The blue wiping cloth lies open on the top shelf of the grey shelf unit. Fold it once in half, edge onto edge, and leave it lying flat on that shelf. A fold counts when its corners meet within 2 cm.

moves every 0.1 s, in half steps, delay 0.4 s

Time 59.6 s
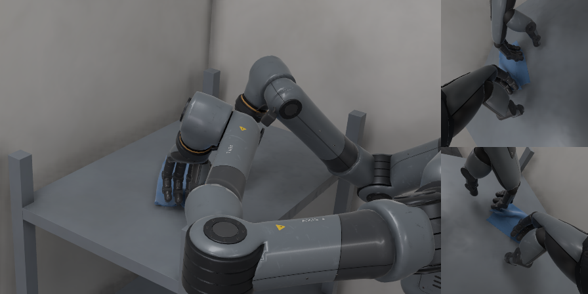C526 R515674576515599499402515509040t517519623i526575625m506575625r485575621e598680595 L499676548493599486525488404036t517479624i526427624m506427625r485427621e514633441

R500510500 L499508497
R502512501 L499512497
R502510501 L501510498
R503508499 L500506500
R501506498 L500504500
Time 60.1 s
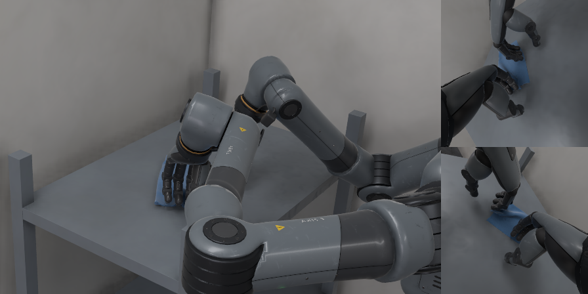C526 R515674576515599499402515509040t517519623i526575625m506575625r485575621e598681595 L499676548494599486525488404036t517479624i526427624m506427625r485427621e514633441

hold
R500504500
L500504500
Li500500501
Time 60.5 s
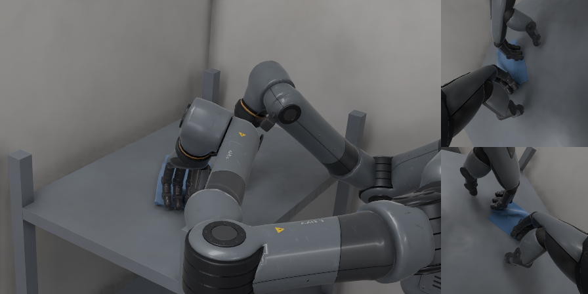C526 R515676576515599499402515509040t517519623i526575625m506575625r485575621e599681595 L499678548493599486525488404036t517479624i526427624m506427625r485427621e515634440

hold
Rm500500499 L499504497
L500504493
Ri500501500 L500504490
L499504487
L499504487
Ri500501501m500500501 L499504487
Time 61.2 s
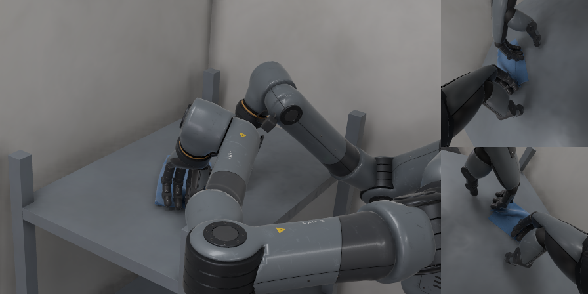C526 R515676576515599499401515509040t517519623i526575624m506575624r485575621e599682595 L499678547493599486525488404036t517479624i526427625m506427625r485427621e515634440

L498504489i500501499
hold
hold
R499506502i500502500
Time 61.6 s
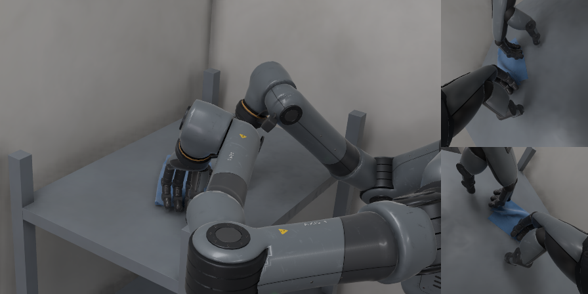C526 R515676576515599499401515509040t517518623i526575624m506575624r485575621e599682595 L499678545493599486525488404036t517479624i526426625m506427625r485427621e516633438

hold
L500496500
L500484500
L500478507
L500482517
